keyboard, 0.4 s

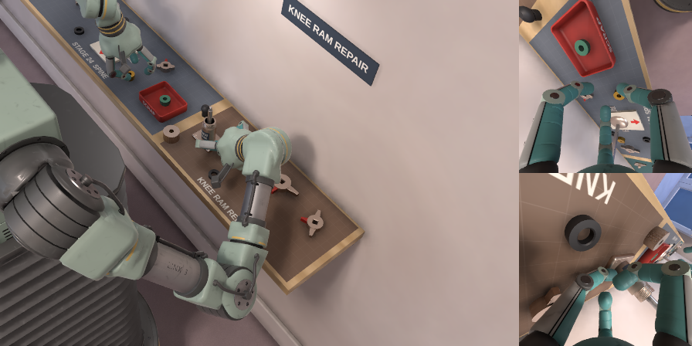R 28 985 827, -38 72 58, -41 -69 60, 17, tips 0 11 140, 16 10 109, -16 9 109. L -179 917 997, 24 95 22, -67 32 -67, 39, tips 0 27 146, 24 -14 146, -24 -14 146. Base. Camera 1814, 10 79 61, 99 -12 0

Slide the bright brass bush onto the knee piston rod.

R> z16 L> a29 f2 w15 i2 q1
